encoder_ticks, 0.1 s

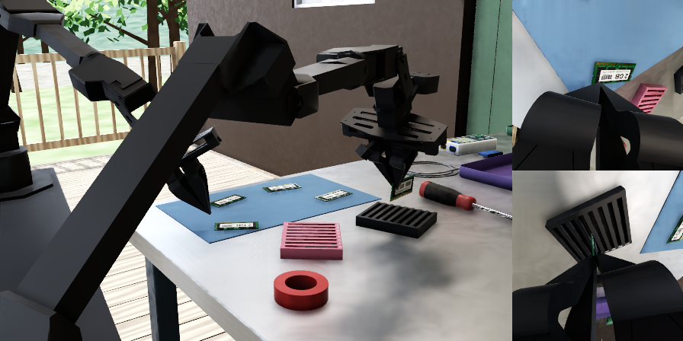R joints 31 52 36 1 68 8, 623 -133 75, 35 22 -91, -39 92 8, 3. L joints 64 31 83 -25 45 -39, 357 -9 36, 43 -23 -87, 77 -40 49, 0. Camera 101 -770 313, 40 88 -26, 91 -42 -2
2396,2636,2456,2059,2824,2144,3,2779,2400,2991,1768,2554,1608,0

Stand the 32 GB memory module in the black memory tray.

2396,2636,2469,2055,2812,2139,0,2779,2400,2991,1768,2554,1608,0
